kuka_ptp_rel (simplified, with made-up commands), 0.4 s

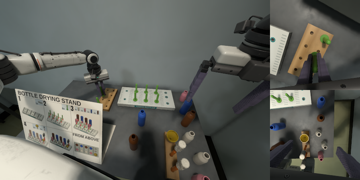R joints 99 34 -72 102 -77 111 -108, 417 -140 312, 0 0 -100, 0 -100 0, 128. L joints 92 59 -105 83 93 -77 -113, 501 395 83, -1 -1 -100, -69 72 0, 12. Torso joints 387. Base. Head 20 44. Camera 147 28 560, 68 25 -70, 34 -94 0

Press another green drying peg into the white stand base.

R: PTP_REL {A1 0.31, A2 -0.14, A3 0.14, A4 -0.19, A5 0.26, A6 0.25, A7 0.07}
L: PTP_REL {A1 3.37, A2 -14.35, A3 -0.02, A4 -14.44, A5 5.21, A6 -4.58, A7 9.39}
L: GRIP(0.0)
SET_torso({t1 -2.6})
